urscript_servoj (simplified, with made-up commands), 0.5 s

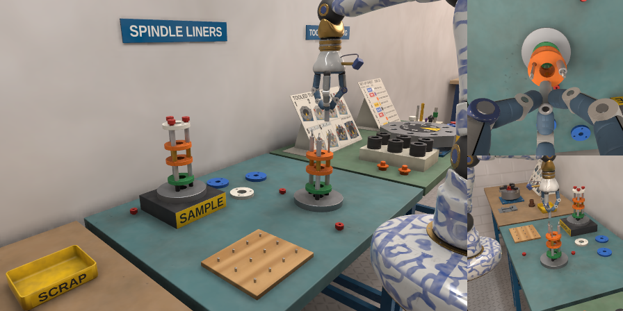R joints 57 17 53 89 -13 81 -59, 473 -111 1127, 0 1 -100, 56 83 1, 9, tips 0 -12 146, 11 6 146, -12 7 147. Torso joints 520. Base. Camera -78 755 1289, 71 -64 -29, -68 -73 -4
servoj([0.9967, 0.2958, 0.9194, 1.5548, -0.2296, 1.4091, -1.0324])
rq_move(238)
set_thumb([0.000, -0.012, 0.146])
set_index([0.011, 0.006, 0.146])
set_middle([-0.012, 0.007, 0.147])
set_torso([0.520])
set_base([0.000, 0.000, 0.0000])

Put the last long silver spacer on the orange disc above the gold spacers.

servoj([1.0203, 0.3223, 0.9081, 1.5515, -0.2491, 1.3943, -1.1163])
rq_move(255)
set_thumb([0.000, -0.009, 0.145])
set_index([0.007, 0.003, 0.144])
set_middle([-0.007, 0.004, 0.144])
